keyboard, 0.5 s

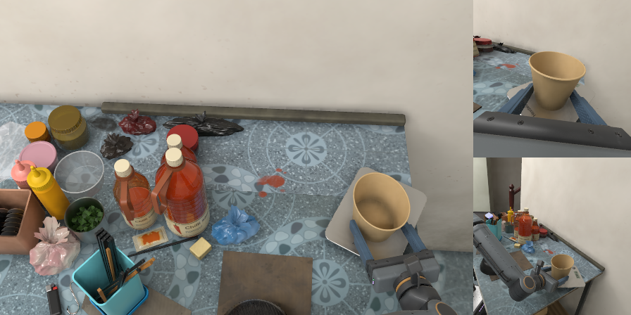R 284 1049 498, -17 35 92, 98 -1 18, 94. Camera 1090, -2 84 54, 100 2 0

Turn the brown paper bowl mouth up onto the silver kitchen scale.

> z34
